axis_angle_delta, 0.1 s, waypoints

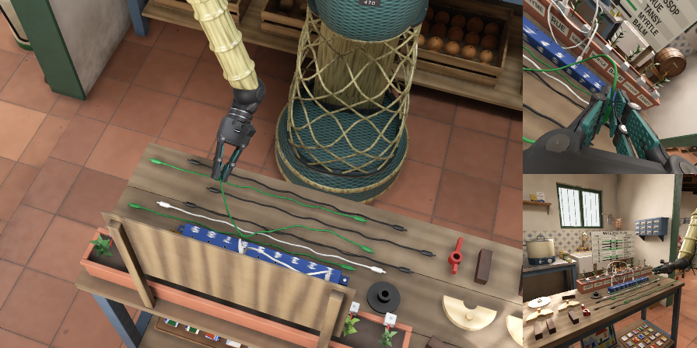R 748 -319 932, 88 -17 -44, 1 -92 39, 11. Base. Camera 1556 -59 2308, -51 -10 -85, -18 98 0

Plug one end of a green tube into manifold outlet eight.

position: 1.3 1.5 -0.2; rotation: 0.52 -0.85 -0.10 9.6; gripper: 0.6
base: 0.0 0.0 0.0
